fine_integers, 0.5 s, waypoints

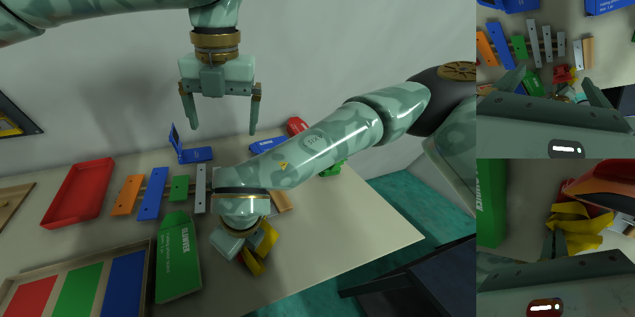R 331 -1 844, 0 0 -100, 77 -64 0, 3. L 486 35 1056, 0 0 -100, -15 -99 0, 110. Base. Camera 210 1 1236, 71 1 -71, 1 -100 0
33097,-81,84404,28416,13374,33,329,48588,3531,105590,-31325,2379,16,11000,0,0,0

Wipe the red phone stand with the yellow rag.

32745,-4670,83865,28436,13563,-69,559,48601,3432,105609,-31323,2380,-8,11000,-10,7,-4
